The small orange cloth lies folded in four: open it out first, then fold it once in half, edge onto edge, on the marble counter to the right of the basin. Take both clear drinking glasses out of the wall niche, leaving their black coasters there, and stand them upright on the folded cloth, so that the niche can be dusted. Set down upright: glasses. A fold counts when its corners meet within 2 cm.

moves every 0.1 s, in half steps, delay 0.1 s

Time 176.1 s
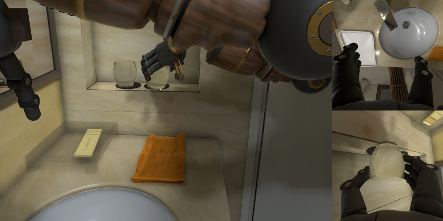C519 R493547484460562568414500449073t500453645i523540647m500544647r477538646e596542440 L454532325500600500507500600126t500576645i523426647m500426647r477426647e535502319

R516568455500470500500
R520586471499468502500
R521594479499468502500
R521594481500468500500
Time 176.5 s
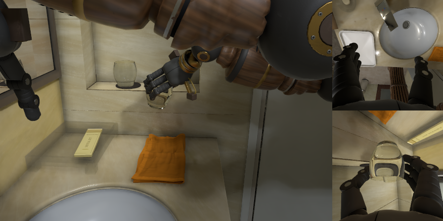C519 R495562473446562557427500432073t500453645i523540647m500544647r477538646e610545434 L454532325500600500507500600126t500576645i523426647m500426647r477426647e535502319

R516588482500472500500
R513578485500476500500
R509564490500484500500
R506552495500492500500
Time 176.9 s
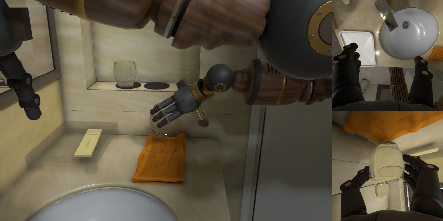C519 R499582469435562545443500418073t500453645i523540647m500544647r477538646e622545437 L454532325500600500507500600126t500576645i523426647m500426647r477426647e535502319

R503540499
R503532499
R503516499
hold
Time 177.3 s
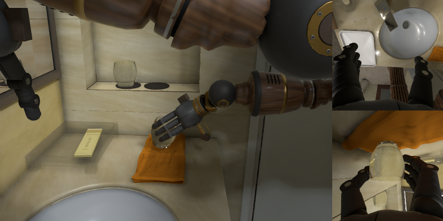C519 R499592468434562542446500416073t500453645i523540647m500544647r477538646e623545437 L454532325500600500507500600126t500576645i523426647m500426647r477426647e535503319

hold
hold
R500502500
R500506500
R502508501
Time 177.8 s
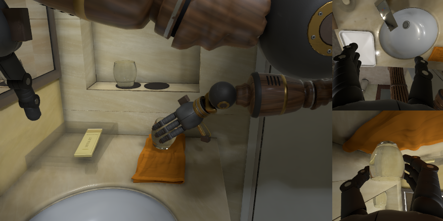C519 R499592468434562542446500416073t500453645i523540647m500544647r477538646e623545437 L454532325500600500507500600126t500576645i523426647m500426647r477426647e535503319

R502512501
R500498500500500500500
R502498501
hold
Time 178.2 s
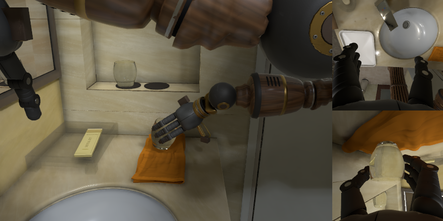C519 R499592468433561542446500416073t500453645i523540646m500544647r477538646e623545437 L455532325500600500507500600126t500576645i523426647m500426647r477426647e535503319

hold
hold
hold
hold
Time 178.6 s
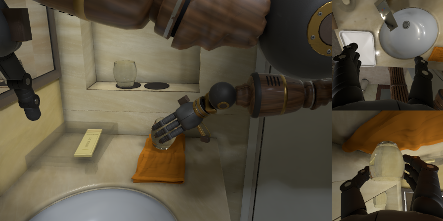C519 R499592468433561542447500416073t500453645i523540646m500544647r477538646e623545437 L454532325500600500507500600126t500576645i523426647m500426647r477426647e535503319

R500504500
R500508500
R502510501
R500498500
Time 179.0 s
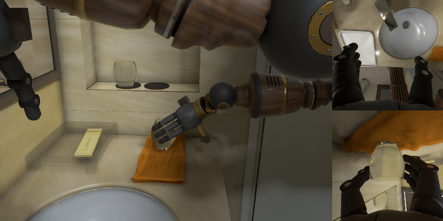C519 R499592468433561542447500415073t500453645i523540646m500544647r477538646e623545437 L454532325500600500507500600126t500576645i523426647m500426647r477426647e535502319

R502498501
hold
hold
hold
